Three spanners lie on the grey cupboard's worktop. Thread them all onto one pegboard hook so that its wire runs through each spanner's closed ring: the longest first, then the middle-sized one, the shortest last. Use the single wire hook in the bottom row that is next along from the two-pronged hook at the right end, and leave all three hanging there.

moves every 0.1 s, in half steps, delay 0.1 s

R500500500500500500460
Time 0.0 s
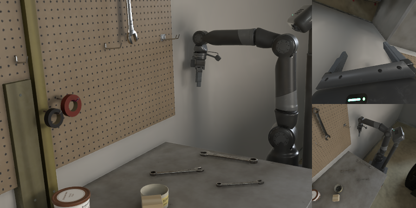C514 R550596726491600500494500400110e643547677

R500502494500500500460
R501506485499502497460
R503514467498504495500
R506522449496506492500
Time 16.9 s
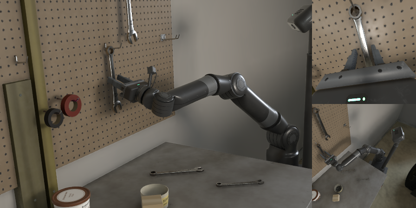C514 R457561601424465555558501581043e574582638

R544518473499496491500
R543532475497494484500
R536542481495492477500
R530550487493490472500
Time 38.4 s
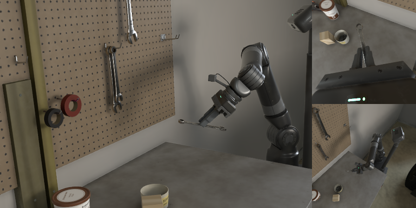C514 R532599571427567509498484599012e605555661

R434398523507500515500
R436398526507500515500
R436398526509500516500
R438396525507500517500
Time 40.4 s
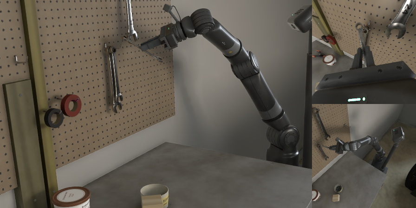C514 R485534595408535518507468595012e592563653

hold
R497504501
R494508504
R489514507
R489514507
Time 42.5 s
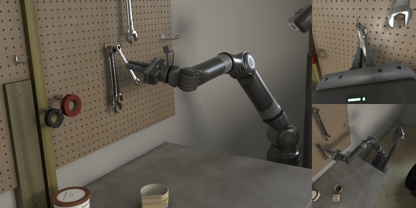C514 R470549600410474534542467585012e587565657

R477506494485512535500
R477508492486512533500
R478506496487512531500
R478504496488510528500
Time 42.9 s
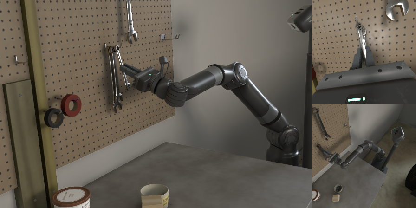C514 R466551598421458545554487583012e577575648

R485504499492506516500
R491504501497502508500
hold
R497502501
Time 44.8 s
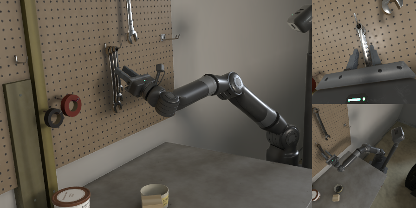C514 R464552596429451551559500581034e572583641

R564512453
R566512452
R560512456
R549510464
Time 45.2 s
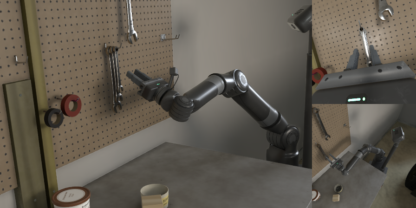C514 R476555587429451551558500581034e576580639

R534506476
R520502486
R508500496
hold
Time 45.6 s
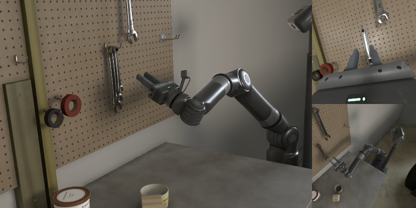C514 R484556582429451551558500581034e579579636

hold
hold
hold
hold
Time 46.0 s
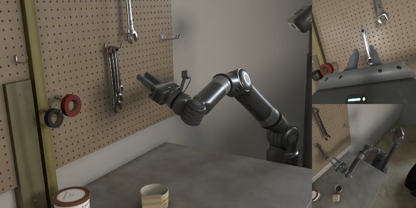C514 R484557582429451551559500581034e579579636

hold
hold
hold
hold
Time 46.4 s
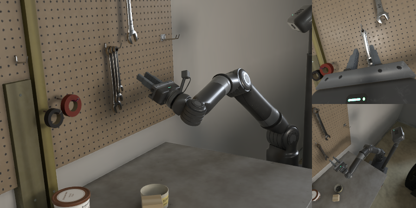C514 R484557582429451551559500581034e579579636

done
